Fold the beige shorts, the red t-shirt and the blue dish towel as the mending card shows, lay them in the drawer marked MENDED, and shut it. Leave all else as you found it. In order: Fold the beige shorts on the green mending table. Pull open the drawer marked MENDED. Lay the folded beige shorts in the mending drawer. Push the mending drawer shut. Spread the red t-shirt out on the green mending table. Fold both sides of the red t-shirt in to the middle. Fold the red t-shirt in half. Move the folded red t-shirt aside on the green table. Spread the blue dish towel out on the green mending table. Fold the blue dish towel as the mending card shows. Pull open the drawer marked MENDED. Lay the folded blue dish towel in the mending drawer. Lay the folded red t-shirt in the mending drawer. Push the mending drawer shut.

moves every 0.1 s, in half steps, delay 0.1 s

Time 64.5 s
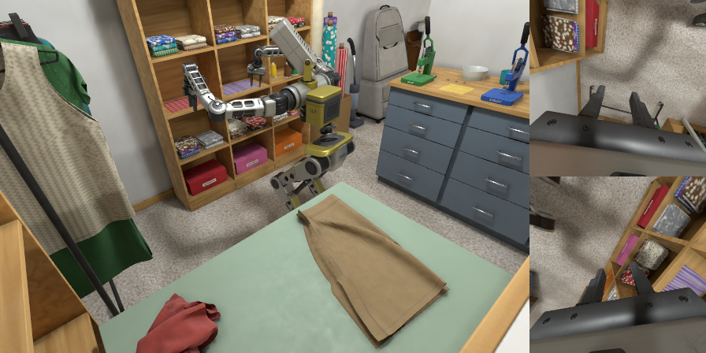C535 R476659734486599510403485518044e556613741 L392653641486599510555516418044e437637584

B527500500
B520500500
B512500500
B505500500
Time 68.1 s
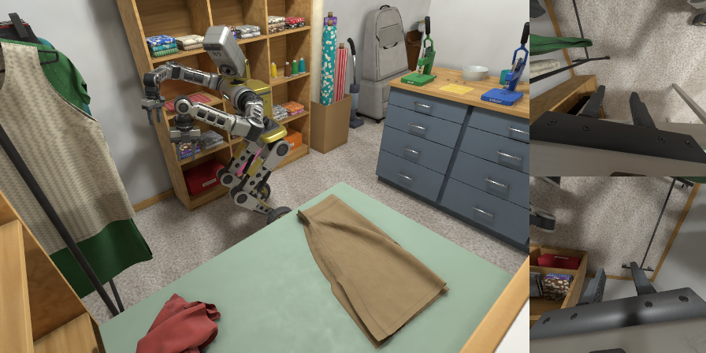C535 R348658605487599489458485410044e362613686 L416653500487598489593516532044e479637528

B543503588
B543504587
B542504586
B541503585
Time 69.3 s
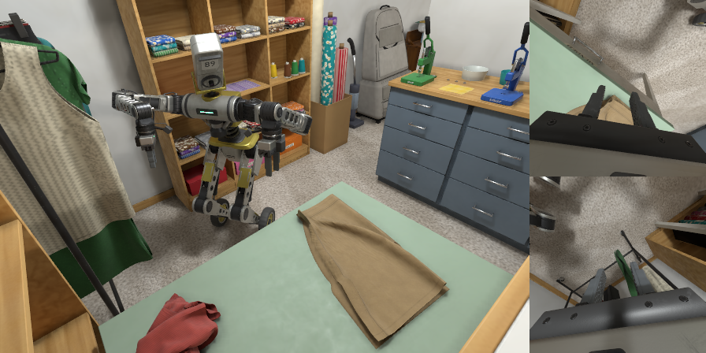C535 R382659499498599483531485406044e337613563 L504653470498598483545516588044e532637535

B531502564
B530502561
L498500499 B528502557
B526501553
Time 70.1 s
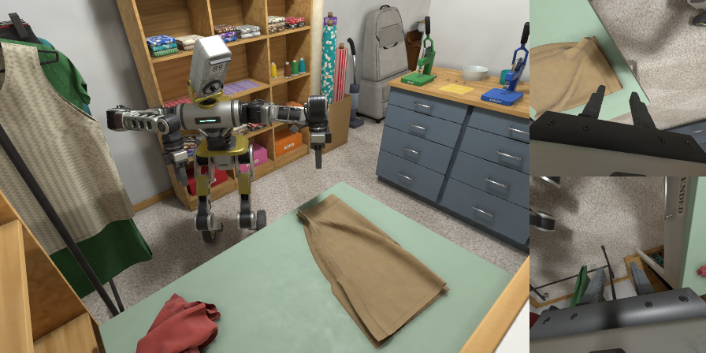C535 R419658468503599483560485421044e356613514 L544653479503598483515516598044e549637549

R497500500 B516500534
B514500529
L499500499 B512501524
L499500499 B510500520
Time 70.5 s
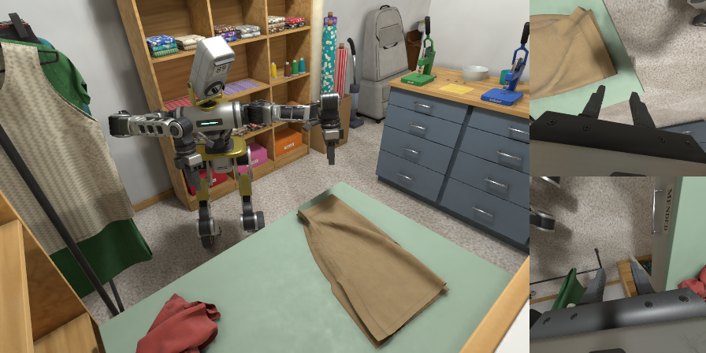C535 R429659462505599484566485426044e362613504 L553653483505598483507516598044e552637553

B508500515
R497500500 L499500499 B505500511
B503500506
B502500504
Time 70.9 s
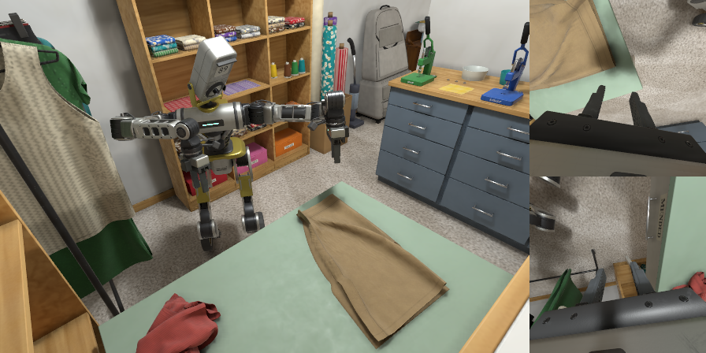C535 R435659459505599484569485429044e366613497 L557653485505598484503516599044e554637556

B507500511
B515500525
R504500499 L503502500 B524501541
L503502500 B532502554
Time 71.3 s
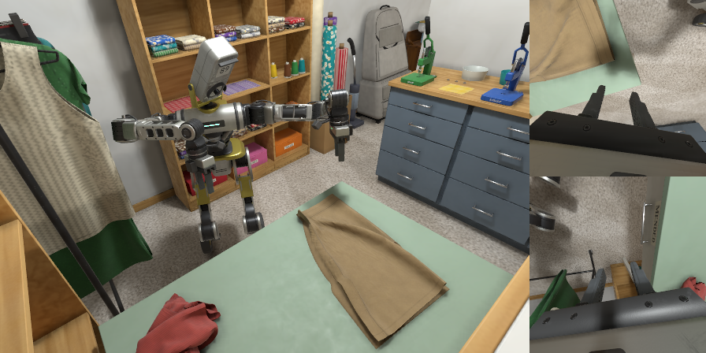C535 R442658456506598484572484433044e370613492 L562653488506598484498516599044e556637558

B538502564
R502502499 L501502502 B542502570
B543503573
L501500502 B543503572
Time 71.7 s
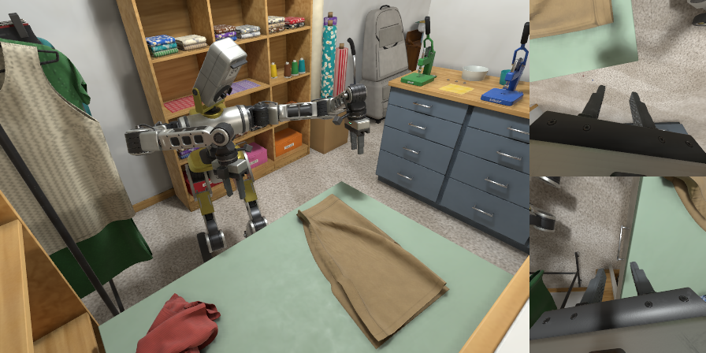C535 R471658445509599485584484448044e391613468 L583653500509598485479516596044e562637567

R501500502 B541503569
B536502562
B530502551
B523501538
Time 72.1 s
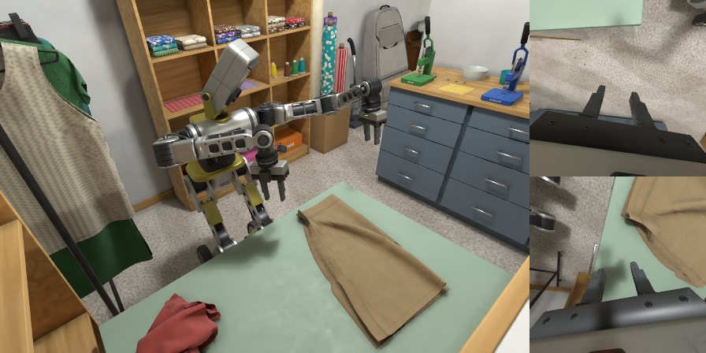C535 R502659440512599488593485465044e420613447 L601654516512598487460516590044e567637578

L499500498 B514500524
R498498499 L499500496
R496498499 L497498497
hold
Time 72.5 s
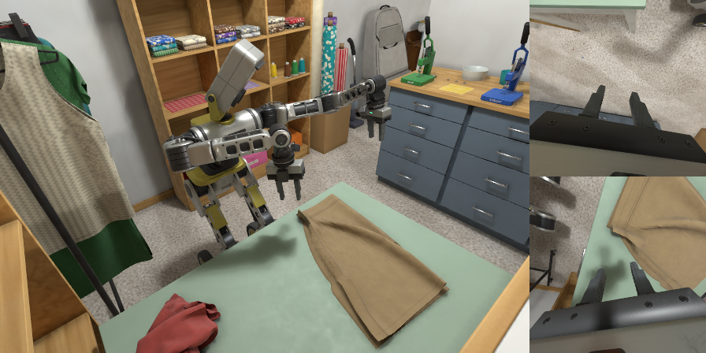C535 R511658439512599488594485471044e433613440 L605654521513598488455516588044e569637582

hold
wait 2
E497500
E480503
E451507
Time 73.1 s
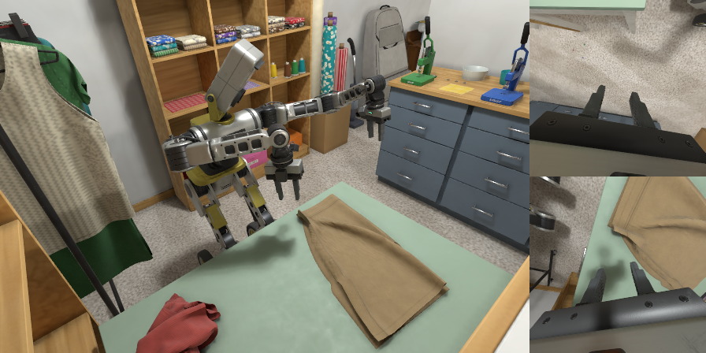C535 R510658439513599488594484471044e432613440 L605653521513598488455516588044e569637581

E416513
E389517
E375519
E378519
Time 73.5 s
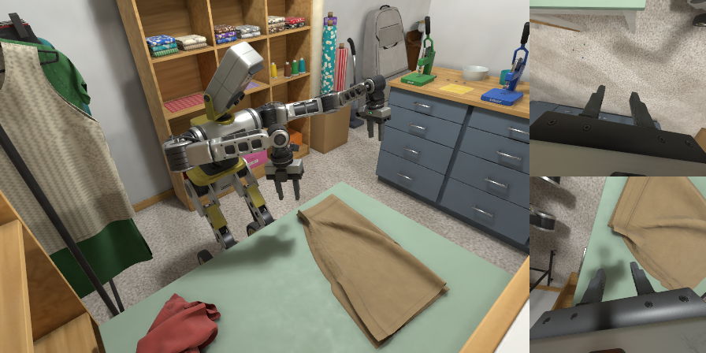C535 R510658439513599488594485471044e432613440 L605653521513598488455516588044e569637581

E397516
E431510
hold
hold
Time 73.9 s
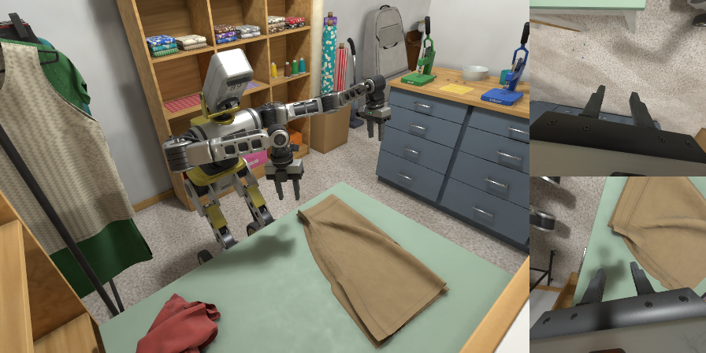C535 R510658439513599488594485471044e432613440 L605653521513598488455516588044e569637581

hold
hold
hold
hold
R500504521500504491507 L461510484491500500507
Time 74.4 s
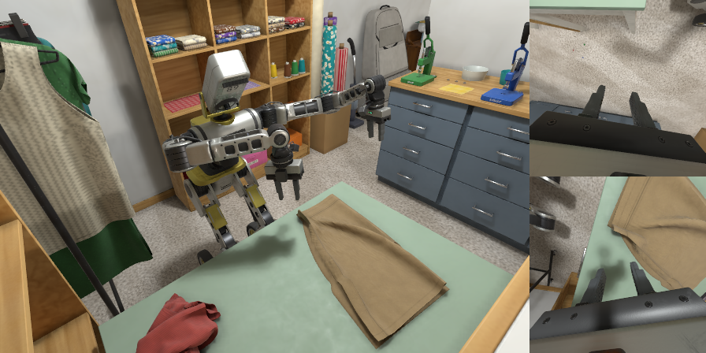C535 R510658439513599488594484471044e432613440 L605653521513598488455516588044e569637581

R500510541499510481515 L423520465482500499515
R498512549498512478500 L408524459479500500500
R500514546498512478507 L413526460478502502507
R502516542499512477500 L417528460477502501500
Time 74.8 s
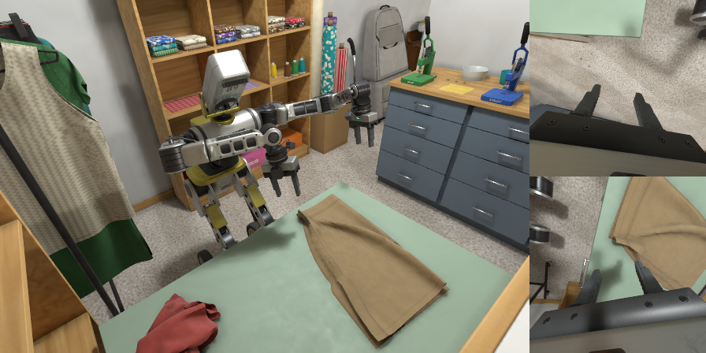C535 R510661448526596486589471464066e427613438 L588658513513596475456528585066e567640589

R502516538499512477507 L419526461478500499507
R504518534500512479500 L425526462479500500500
R505522532500512479508 L431528460478502502508
R506524531500512479500 L436528463477502501500
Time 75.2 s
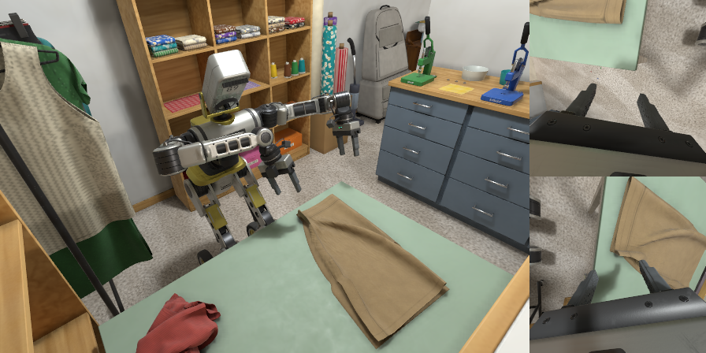C535 R511664455538591482580458457081e424613437 L574663506513591462456540580081e566642592

R506522526499512477507 L439528465478500499507
R508522523499512477500 L444528465479500500500
R507526520500512479507 L448530465478502502507
R508526518500512479500 L454530468478502502500
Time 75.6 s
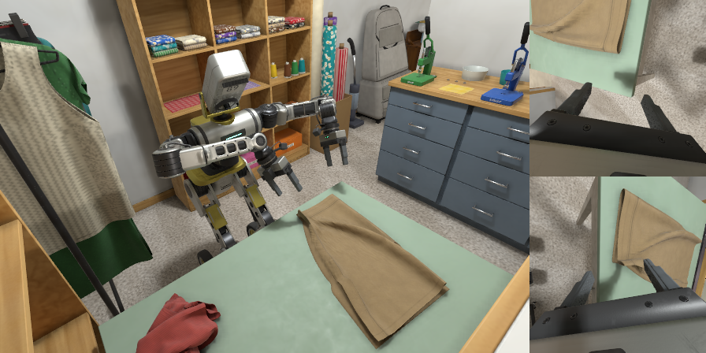C535 R512669461550583478568446451095e423615436 L561669498513584448456553573095e566644595

R508526518498512478508 L458530473478500499508
R508528515499512477500 L462530473478500499500
R509528512499512477507 L464530474479502500507
R509528509500512479500e517524498 L468530476479502500500
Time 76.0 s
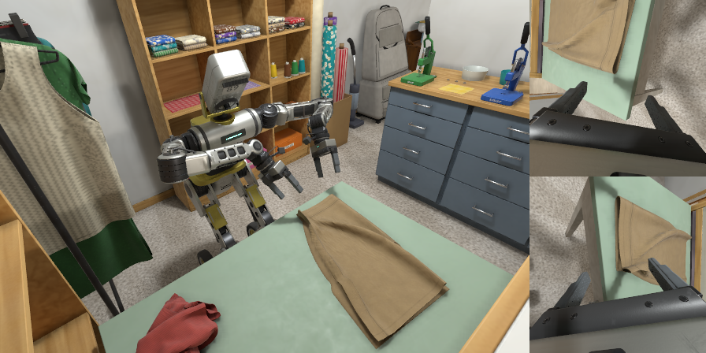C535 R514676464562573471552434446110e426621435 L551677491513573433457565563110e565647596

R509528509499510481500 L471532478479500500500
R511532506499506486500 L477534479487500500500e502514492
R513538500 L481536476e508514477
R515542492 L487538473
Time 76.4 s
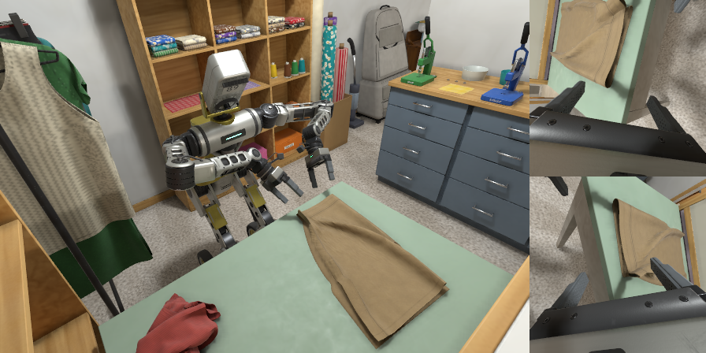C535 R517683466568566468542429444110e430627435 L546684486513566426457571556110e565650594

R517544489 L493538471
R518538487 L499534472
R517530486 L503526474
R514522487 L505520478
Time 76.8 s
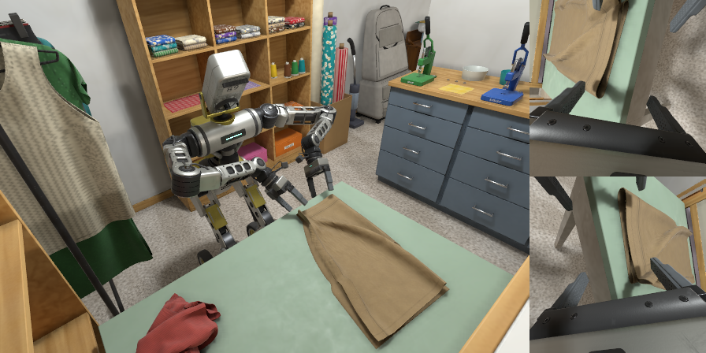C535 R520691463568566468542429444110e432632434 L545691480513566426457571556110e567655587

R513516489 L509514480
R511510488 L509510480
R511508488 L509508480
R509506487 L510506481
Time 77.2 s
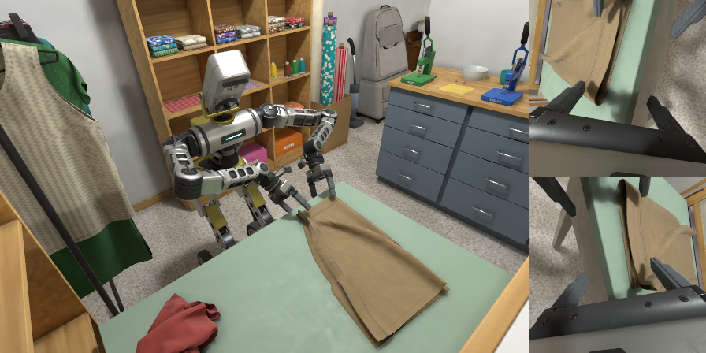C535 R523693461568566468543429444110e433634434 L547693476513566426457571556110e567657584

R507504490 L511504483
R506502494 L508500489
hold
hold
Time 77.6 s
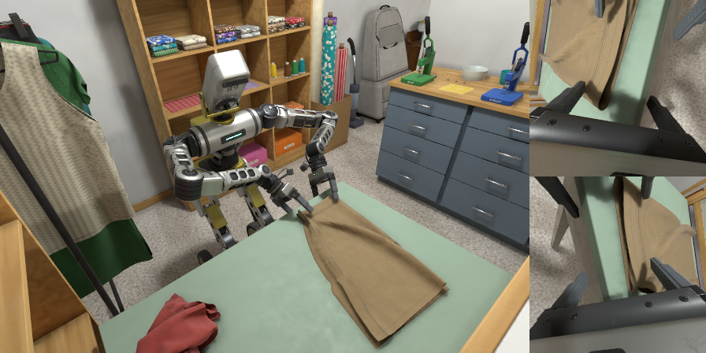C535 R524694459568566468543429444110e433635434 L549694473513566426457571556110e567658581

hold
R498504499 L500502500
R496508498 L500504500
R494508494 L500506500
R492506493e496496500 L500506500
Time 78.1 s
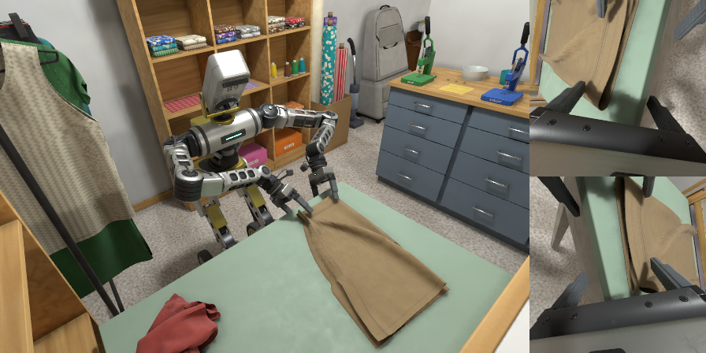C535 R524695459568566468543429444110e433636434 L549695473513566426457571556110e567658581

R489504492 L500506500
R485502490 L500504500
R482502488 L500504500
R480502487 L499506502
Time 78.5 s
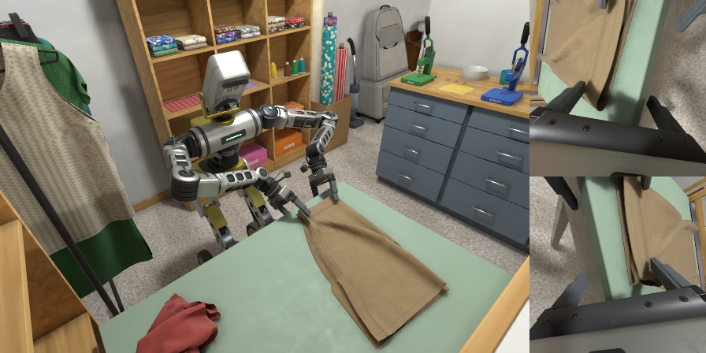C535 R521696457568566468542429444110e431635433 L549696473513566426457571556110e567659581

R482502488 L499506502
R485502490 L500506500
R490504493
R494506494 L500506500
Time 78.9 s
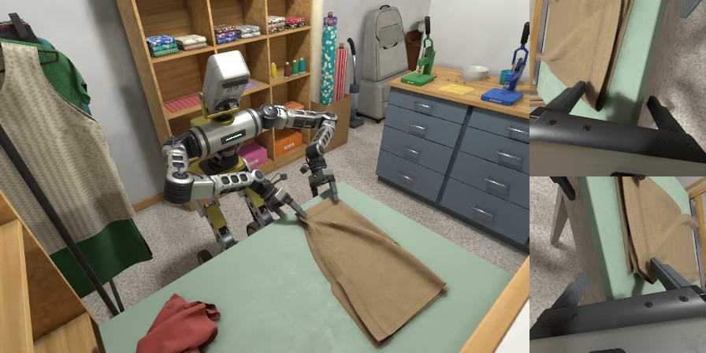C535 R517697454568566468543429444110e425635432 L549697473513566426457571556110e567660581

R497506496
R498506499 L500506500
R498504499
hold
